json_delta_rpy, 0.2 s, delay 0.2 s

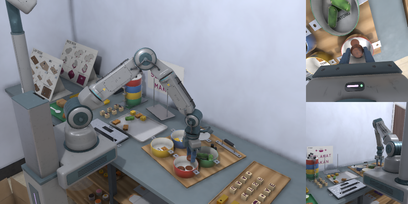R 440 -361 91, 0 0 -100, -51 -86 0, 41. Base. Camera -634 -1107 1091, 64 60 -47, 69 -73 1

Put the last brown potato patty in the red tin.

{"arm": {"position": {"x": 0.0, "y": 0.2, "z": -25.0}, "grip": 0.36}}
